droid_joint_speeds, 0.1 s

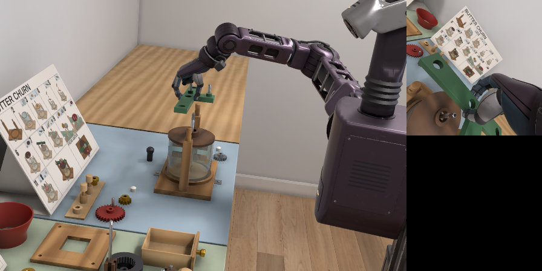R joints 118 73 -106 101 79 -69 20, 510 -364 256, -1 -17 -99, 99 12 -3, 28, tips 14 19 105, 20 60 105, 6 60 106, -9 36 47, -18 35 43. Torso joints 693. Base. Camera 157 967 710, 20 -90 -38, -96 -26 10

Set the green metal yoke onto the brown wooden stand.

[-0.08, 0.19, -0.01, 0.20, -0.09, 0.15, 0.00, 0.84, 0.000, 0.000, 0.000, 0.000, 0.000, 0.000, 0.000, 0.000, 0.000, 0.000, 0.000, 0.000, 0.000, 0.000, 0.000, 0.000, 0.000, 0.000, 0.00]
